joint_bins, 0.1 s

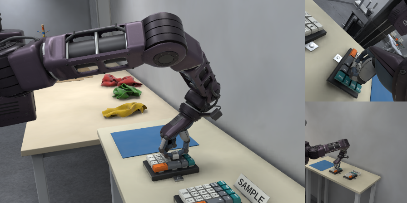R joints 106 36 -141 82 139 -80 -144, 425 -224 36, 0 0 -100, -97 25 0, 6, tips 15 25 91, 15 51 92, 6 38 53, -9 36 47, -18 35 43. Torso joints 669. Base. Camera -20 -859 428, 50 82 -29, 85 -53 -4

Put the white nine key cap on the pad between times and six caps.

127 129 128 128 128 129 129 0 128 127 129 128 129 129 128 128 128 128 128 128 128 128 128 128 128 128 128
